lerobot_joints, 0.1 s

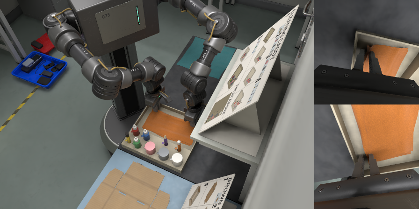R joints 88 -7 -114 105 -67 -8 -14, 375 15 29, 0 0 -100, 57 -82 0, 14. L joints 95 10 -126 88 -55 6 23, 538 127 28, 0 0 -100, 57 -82 0, 14. Torso joints 747. Base. Camera 1223 -306 1253, -56 22 -80, 45 89 -8
{"right_j1.pos": 88.3, "right_j2.pos": -6.5, "right_j3.pos": -114.4, "right_j4.pos": 105.0, "right_j5.pos": -66.8, "right_j6.pos": -7.8, "right_j7.pos": -14.3, "right_grip.pos": 13, "left_j1.pos": 94.6, "left_j2.pos": 9.9, "left_j3.pos": -126.4, "left_j4.pos": 87.5, "left_j5.pos": -54.6, "left_j6.pos": 6.1, "left_j7.pos": 22.6, "left_grip.pos": 13, "t1.pos": 746.8, "forward.pos": 0.0, "left.pos": 0.0, "turn_left.pos": 0.0}

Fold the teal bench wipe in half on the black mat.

{"right_j1.pos": 89.7, "right_j2.pos": -6.2, "right_j3.pos": -113.2, "right_j4.pos": 106.2, "right_j5.pos": -67.6, "right_j6.pos": -6.7, "right_j7.pos": -13.5, "right_grip.pos": 16, "left_j1.pos": 96.0, "left_j2.pos": 10.3, "left_j3.pos": -125.6, "left_j4.pos": 88.5, "left_j5.pos": -55.5, "left_j6.pos": 6.9, "left_j7.pos": 23.0, "left_grip.pos": 16, "t1.pos": 746.9, "forward.pos": 0.0, "left.pos": 0.0, "turn_left.pos": 0.0}
